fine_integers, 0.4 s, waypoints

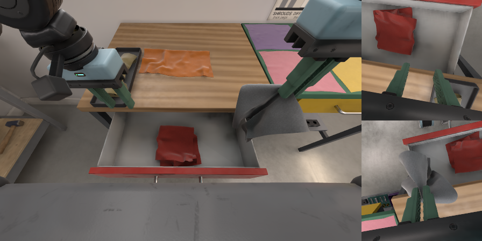R 391 -200 956, -6 1 -100, -1 100 1, 7. L 424 150 878, 0 -13 -99, 12 98 -13, 43. Base. Head 0 60. Camera 230 0 1124, 50 0 -87, 0 -100 0
39067,-20005,95628,221,-30827,-153,671,42353,15034,87760,1864,31241,-2021,4315,0,0,0,-15,10461

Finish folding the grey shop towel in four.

40577,-19017,99089,1528,-30711,-239,518,45632,14921,92522,6919,29703,-4181,4898,13,0,0,-16,10444
